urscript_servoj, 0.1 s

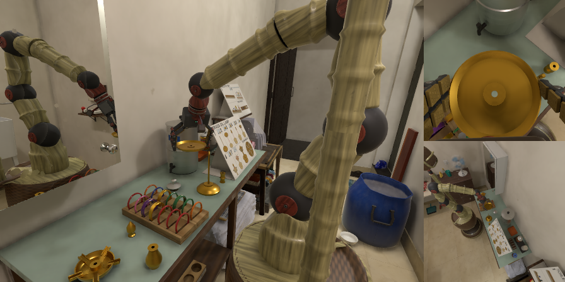R joints 11 -26 25 119 -24 39 47, 451 -155 233, 36 -33 -87, -68 -73 -1, 124. Torso joints 32. Base. Camera 8 547 501, 42 -86 -29, -89 -45 2
servoj([0.1972, -0.4539, 0.4328, 2.0702, -0.4136, 0.6812, 0.8245])
rq_move(16)
set_torso([0.032])
set_base([0.000, 0.000, 0.0000])

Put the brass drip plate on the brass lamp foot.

servoj([0.2423, -0.5066, 0.4366, 2.1077, -0.4588, 0.7316, 0.9449])
rq_move(30)
